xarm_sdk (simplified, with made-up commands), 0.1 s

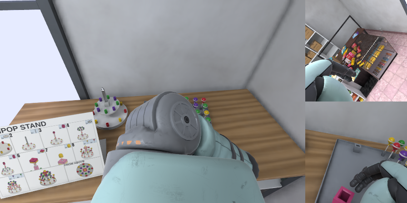R 64 -528 67, 40 -17 -90, -40 -92 0, 37, tips 13 14 104, 20 64 105, 6 64 105. L 413 293 606, 1 0 -100, -100 0 -1, 81, tips 13 10 103, 18 -89 104, 3 -90 105. Base. Head -85 44. Camera -2 -81 718, 6 -72 -69, -100 -9 0
right.set_servo_cartesian([64.5, -527.9, 67.5, -179.9, -26.0, -23.5])
right.set_gripper_position(389)
right.move_thumb(12.8, 14.5, 104.3)
right.move_index(19.9, 63.8, 105.4)
right.move_middle(5.7, 64.0, 105.1)
left.set_servo_cartesian([413.5, 293.3, 606.3, -179.7, -0.2, -90.0])
left.set_gripper_position(850)
left.move_thumb(12.7, 10.3, 103.3)
left.move_index(17.8, -89.0, 104.3)
left.move_middle(3.5, -89.5, 105.2)
base.move(0.0, 0.0, 0.0)
head.move(-84.8, 43.6)

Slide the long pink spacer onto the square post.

right.set_servo_cartesian([71.5, -530.7, 53.4, -179.9, -26.1, -23.5])
right.set_gripper_position(296)
right.move_thumb(12.8, 19.5, 104.3)
right.move_index(19.9, 58.7, 105.4)
right.move_middle(5.7, 59.2, 105.1)
left.set_servo_cartesian([413.7, 293.2, 606.3, -179.7, -0.1, -90.0])
